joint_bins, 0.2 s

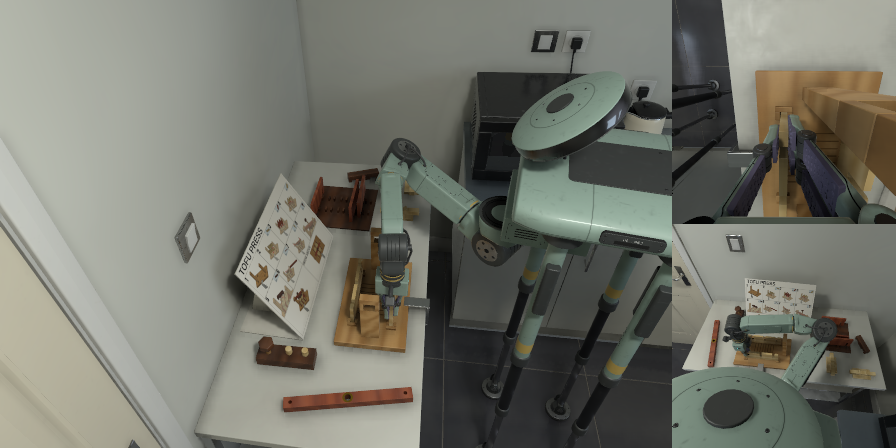R joints 28 109 -74 132 -66 88 6, 467 226 92, 0 1 -100, 98 18 0, 9. Torso joints 609. Base. Camera 259 1049 1227, 28 -67 -69, -94 -33 -7

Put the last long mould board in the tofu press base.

131 128 131 129 129 129 126 1 128 128 128 128
